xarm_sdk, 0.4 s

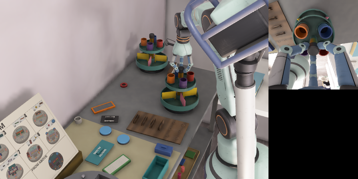R 252 -338 220, 0 1 -100, -74 -67 0, 24, tips 0 -20 146, 18 10 146, -18 10 146. Base. Camera -8 947 1025, 30 -76 -58, -94 -35 -3
arm.set_servo_cartesian([252.1, -338.2, 220.2, -179.8, 0.3, -47.7])
arm.set_gripper_position(145)
arm.move_thumb(0.0, -19.6, 145.9)
arm.move_index(17.5, 10.0, 145.5)
arm.move_middle(-17.8, 10.2, 146.1)
base.move(0.0, 0.0, 0.0)

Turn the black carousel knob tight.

arm.set_servo_cartesian([251.5, -338.4, 220.1, -179.8, 0.2, -98.3])
arm.set_gripper_position(59)
arm.move_thumb(0.0, 2.8, 133.7)
arm.move_index(-10.7, -5.1, 126.0)
arm.move_middle(10.9, -6.6, 126.8)
